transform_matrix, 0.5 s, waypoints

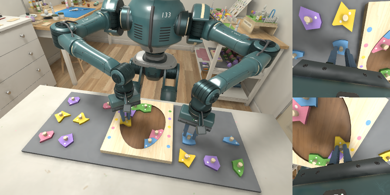R 474 -35 52, 0 -1 -100, 60 -80 0, 12. L 497 227 45, 0 0 -100, -22 -98 0, 24. Base. Camera 885 113 529, -75 -12 -65, -19 98 4
right matrix: 0.799 0.601 -0.002 0.474 0.601 -0.799 -0.006 -0.035 -0.005 0.004 -1.000 0.052; gripper: 0.012
left matrix: 0.976 -0.219 -0.002 0.497 -0.219 -0.976 -0.004 0.227 -0.001 0.005 -1.000 0.045; gripper: 0.024
base: 0.000 0.000 0.000

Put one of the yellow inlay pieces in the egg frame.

right matrix: 0.799 0.601 -0.001 0.472 0.601 -0.799 -0.006 -0.037 -0.004 0.004 -1.000 0.045; gripper: 0.000
left matrix: 0.976 -0.219 -0.002 0.497 -0.219 -0.976 -0.004 0.227 -0.001 0.005 -1.000 0.035
